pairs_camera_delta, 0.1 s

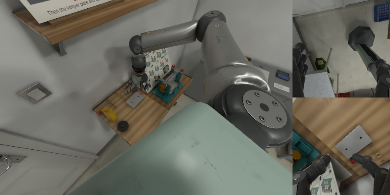R -37 -58 722, 0 55 84, -98 19 -12, 40, tips 0 -29 145, 23 101 130, 0 28 146, -23 103 129. L -521 230 74, 1 55 84, 81 -50 31, 126, tips 0 76 145, 23 -74 147, 0 -74 147, -23 -74 147. Base. Head -36 56. Camera 767, 0 -55 -83

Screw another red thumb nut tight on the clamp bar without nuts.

R: position x=-38 y=+8 z=+22 rotation rx=+0.1 ry=-1.7 rz=-2.2 grip=+1 thumb thumb_x=+0 thumb_y=+0 thumb_z=+0 index index_x=+0 index_y=+1 index_z=-1 middle middle_x=+0 middle_y=+0 middle_z=+0 ring ring_x=+0 ring_y=+0 ring_z=+0 | L: position x=-1 y=+0 z=+0 | base forward=+0 left=+0 turn_left=+0.0 | head pan=+0.2 tilt=+0.0
